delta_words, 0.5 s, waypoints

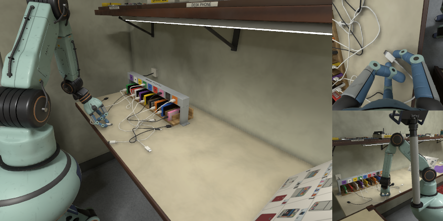R -306 514 853, 55 83 2, -83 55 -3, 33, tips 0 29 103, 19 12 147, -19 13 147. Base. Camera 536, 0 46 89, 100 -1 0

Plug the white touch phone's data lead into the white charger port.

R left 1 down 3 tipaway 0 close 25t500501500i483490496m514490499 B500500500
